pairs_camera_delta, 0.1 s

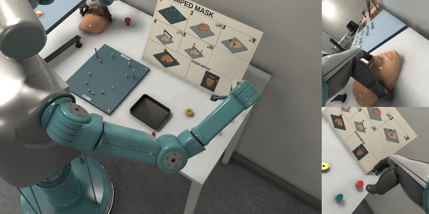R 256 -19 1251, -2 54 84, 27 -81 52, 44, tips 15 17 124, 24 76 125, 6 76 125. L -293 -416 1614, -5 52 85, 95 28 -11, 96, tips 16 19 120, 21 -107 124, 4 -110 124. Base. Camera 1154, 2 -54 -84

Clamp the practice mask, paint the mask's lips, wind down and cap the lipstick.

R: position x=+0 y=+0 z=+0 thumb thumb_x=+0 thumb_y=+0 thumb_z=+0 index index_x=+0 index_y=+0 index_z=+0 middle middle_x=+0 middle_y=+0 middle_z=+0 | L: position x=-1 y=+2 z=+3 rotation rx=-0.1 ry=-0.2 rz=+0.1 thumb thumb_x=+0 thumb_y=-11 thumb_z=+3 index index_x=-1 index_y=+10 index_z=+3 middle middle_x=+0 middle_y=+6 middle_z=+1 | base forward=+0 left=+0 turn_left=+0.0
